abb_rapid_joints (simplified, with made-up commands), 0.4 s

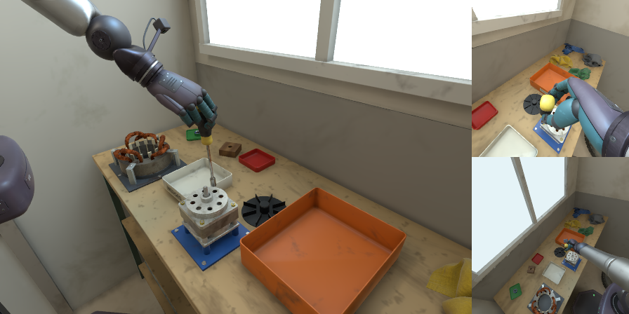R joints -37 22 -61 123 22 6 46, 505 -158 1127, 43 17 -89, 31 -95 -3, 26, tips 13 24 126, 23 65 124, 4 65 125, -10 40 66, -22 39 59. Torso joints 796. Base. Camera 221 -652 1360, 51 69 -51, 78 -62 -5
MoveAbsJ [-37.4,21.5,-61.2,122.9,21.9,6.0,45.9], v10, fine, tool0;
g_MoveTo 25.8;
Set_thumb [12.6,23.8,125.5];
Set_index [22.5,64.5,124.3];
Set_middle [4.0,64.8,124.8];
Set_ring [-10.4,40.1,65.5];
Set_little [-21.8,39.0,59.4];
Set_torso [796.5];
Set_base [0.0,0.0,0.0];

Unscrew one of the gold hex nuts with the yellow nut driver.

MoveAbsJ [-55.1,49.2,-80.9,114.1,20.6,31.7,89.8], v300, fine, tool0;
g_MoveTo 11.3;
Set_thumb [15.7,37.2,123.1];
Set_index [21.3,52.9,120.7];
Set_middle [3.9,64.1,124.9];
Set_ring [-10.5,40.1,65.5];
Set_little [-21.4,39.3,58.7];
Set_base [0.0,0.1,0.0];
